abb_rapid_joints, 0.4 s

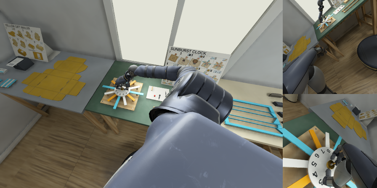R joints 15 58 -33 89 68 -41 -17, 510 -373 45, -1 -1 -100, 89 46 -1, 18, tips 17 24 106, 17 70 108, 6 44 74, -10 40 66, -22 39 59. L joints -46 56 51 122 103 -85 -63, 284 399 232, 0 0 -100, -35 94 0, 96, tips 15 29 113, 21 -122 113, 4 -123 115, -12 -123 111, -29 -118 91. Torso joints 789. Base. Head -54 55. Camera 93 -58 699, 34 -46 -82, -81 -59 0
T_ROB_R: MoveAbsJ [14.9,57.8,-32.6,88.7,68.3,-41.0,-16.7], vmax, fine, tool0;
T_ROB_R: g_MoveTo 17.7;
T_ROB_R: Set_thumb [16.8,23.9,106.2];
T_ROB_R: Set_index [16.9,69.6,108.0];
T_ROB_R: Set_middle [6.4,43.7,74.0];
T_ROB_R: Set_ring [-9.6,39.8,66.0];
T_ROB_R: Set_little [-21.6,39.4,59.3];
T_ROB_L: MoveAbsJ [-45.6,55.9,50.7,122.2,103.4,-85.3,-62.9], vmax, fine, tool0;
T_ROB_L: g_MoveTo 96.0;
T_ROB_L: Set_thumb [14.6,28.9,113.0];
T_ROB_L: Set_index [21.2,-121.9,113.5];
T_ROB_L: Set_middle [4.2,-122.7,114.8];
T_ROB_L: Set_ring [-12.3,-123.4,111.3];
T_ROB_L: Set_little [-28.8,-118.2,91.3];
Set_torso [788.5];
Set_base [0.0,0.0,0.0];
Set_head [-53.8,55.0];

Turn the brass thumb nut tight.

T_ROB_R: MoveAbsJ [28.7,53.1,-38.2,69.9,97.3,-62.3,-75.4], vmax, fine, tool0;
T_ROB_R: g_MoveTo 18.0;
T_ROB_R: Set_index [16.7,69.7,108.1];
T_ROB_R: Set_middle [6.4,43.7,74.1];
T_ROB_R: Set_ring [-9.6,39.8,65.4];
T_ROB_R: Set_little [-21.4,39.3,59.7];
T_ROB_L: MoveAbsJ [-45.5,56.0,50.7,122.1,103.4,-85.3,-63.0], vmax, fine, tool0;
T_ROB_L: Set_thumb [14.7,29.2,112.8];
T_ROB_L: Set_index [21.2,-122.4,112.9];
T_ROB_L: Set_middle [4.2,-123.1,114.4];
T_ROB_L: Set_ring [-12.4,-123.4,111.3];
T_ROB_L: Set_little [-29.2,-119.9,90.0];
Set_base [-0.1,0.0,0.0];
Set_head [-53.7,54.9];
